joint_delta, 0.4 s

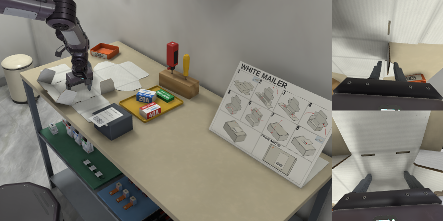R joints 72 18 -126 71 -30 6 58, 470 -48 17, 1 31 -95, -100 1 0, 92. L joints 62 21 -99 64 -40 -29 121, 597 110 53, 41 -1 -91, 3 100 0, 34. Torso joints 937. Base. Camera -86 -1375 886, 52 63 -58, 78 -63 1

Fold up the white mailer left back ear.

R483489493478509502491501 L499497503493498504501488 T499 B500500500
